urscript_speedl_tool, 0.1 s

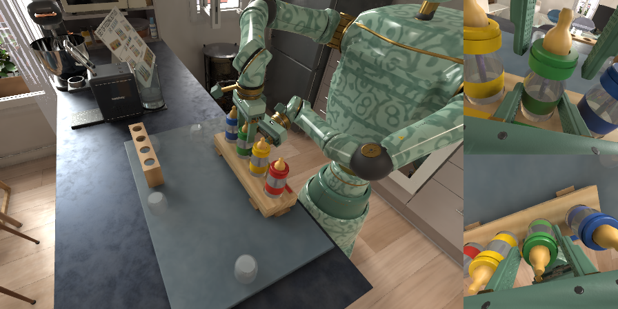R 56 431 549, 0 100 0, -35 0 94, 62. L 63 495 552, -79 35 -51, -54 0 84, 50. Base. Camera 572, 2 69 72, 100 -3 0

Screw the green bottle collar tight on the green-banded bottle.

speedl(in_tool([0.003, -0.001, 0.006, 0.02, 0.00, -1.65]), a=5) # right
rq_move(111) # right
speedl(in_tool([0.000, 0.000, 0.000, 0.00, 0.00, 0.00]), a=5) # left
rq_move(164) # left
set_base([0.000, 0.000, 0.00])
